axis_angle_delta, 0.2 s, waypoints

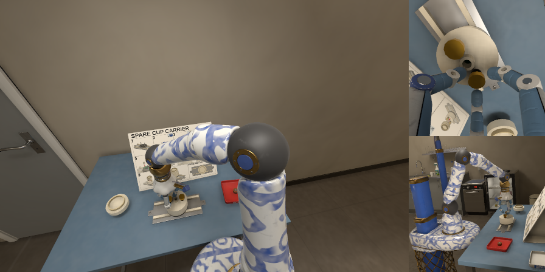R 375 240 96, 0 0 -100, -54 84 0, 35, tips 0 -25 147, 22 13 147, -22 13 146. Base. Camera 26 139 678, 79 -11 -60, -14 -99 0

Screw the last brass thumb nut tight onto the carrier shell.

position: 0.0 0.0 0.0; rotation: 0.00 0.00 1.00 26.5; gripper: 3.5; index: 0.0 0.0 0.0; middle: 0.1 0.0 0.0
base: 0.0 0.0 0.0
